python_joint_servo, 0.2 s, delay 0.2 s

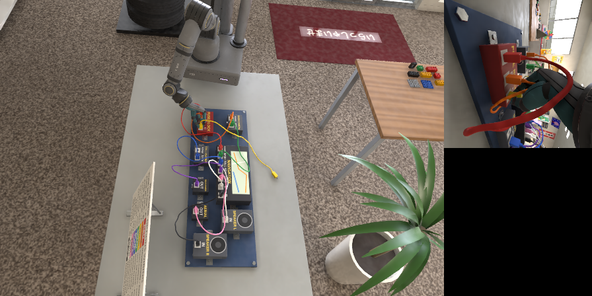R joints 3 39 -16 121 -95 -64 -28, 443 38 62, 60 23 -76, -31 95 4, 0, tips 9 32 103, 13 51 106, 5 38 52. Torso joints 579. Base. Camera 1234 108 1184, -52 3 -85, -11 99 11
arm.servo_j([0.050, 0.681, -0.279, 2.116, -1.656, -1.118, -0.489])
arm.gripper.move(0.000)
arm.move_thumb(0.009, 0.032, 0.103)
arm.move_index(0.013, 0.051, 0.106)
arm.move_middle(0.005, 0.038, 0.052)
torso.move(0.579)
base.move(0.000, 0.000, 0.000)

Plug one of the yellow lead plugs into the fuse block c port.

arm.servo_j([0.048, 0.677, -0.281, 2.122, -1.655, -1.107, -0.490])
arm.move_thumb(0.014, 0.038, 0.100)
arm.move_index(0.015, 0.040, 0.100)
arm.move_middle(0.005, 0.037, 0.057)
